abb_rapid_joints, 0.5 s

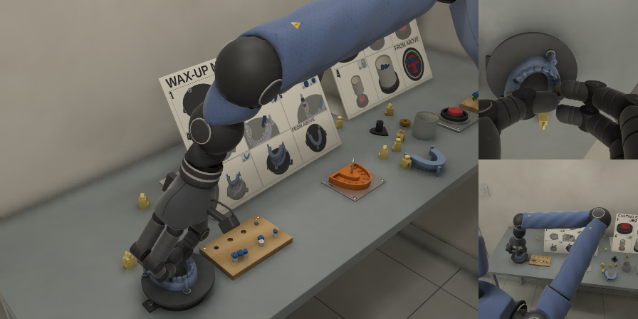R joints 119 15 -96 123 -60 11 90, 558 188 71, 12 33 -94, -42 87 25, 0, tips 0 -11 159, 15 11 160, -15 9 159. Torso joints 461. Base. Camera -37 364 658, 75 -39 -54, -47 -88 -1
MoveAbsJ [119.1,15.3,-96.0,122.6,-60.2,10.9,89.6], vmax, fine, tool0;
g_MoveTo 0.0;
Set_thumb [0.0,-11.4,158.9];
Set_index [15.2,10.6,160.1];
Set_middle [-15.2,8.6,159.2];
Set_torso [461.4];
Set_base [0.0,0.0,0.0];

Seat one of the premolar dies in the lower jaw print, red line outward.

MoveAbsJ [121.8,10.9,-97.3,122.6,-64.1,9.4,90.0], vmax, fine, tool0;
g_MoveTo 0.1;
Set_thumb [0.0,-9.8,157.5];
Set_index [15.2,8.7,159.1];
Set_middle [-15.2,8.5,159.3];
